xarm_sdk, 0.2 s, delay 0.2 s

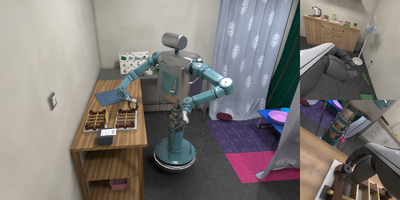R 406 -186 65, 0 0 -100, -67 74 0, 30, tips 14 24 125, 24 69 125, 6 69 125. L 505 423 222, 78 -25 -57, -31 -95 0, 13, tips 15 -33 124, 21 -61 125, 4 -61 125. Base. Camera 1347 1162 1020, -57 -67 -47, -76 65 -1
right.set_servo_cartesian([405.9, -186.4, 64.6, 179.9, -0.1, -138.0])
right.set_gripper_position(263)
right.move_thumb(14.5, 24.4, 124.6)
right.move_index(23.7, 69.3, 125.2)
right.move_middle(6.4, 68.9, 125.3)
left.set_servo_cartesian([505.4, 422.8, 221.5, 179.6, -55.2, -17.6])
left.set_gripper_position(116)
left.move_thumb(14.9, -32.9, 123.9)
left.move_index(21.2, -61.1, 125.1)
left.move_middle(4.2, -61.0, 125.1)
base.move(0.0, 0.0, 0.0)

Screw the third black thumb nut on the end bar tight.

right.set_servo_cartesian([405.9, -186.4, 64.6, 179.9, -0.1, -138.7])
right.set_gripper_position(160)
right.move_thumb(15.0, 28.9, 124.7)
right.move_index(23.7, 62.2, 125.2)
right.move_middle(6.3, 60.1, 125.4)
left.set_gripper_position(114)
left.move_thumb(15.0, -32.7, 124.0)
left.move_index(21.2, -60.8, 125.1)
left.move_middle(4.2, -60.4, 125.2)
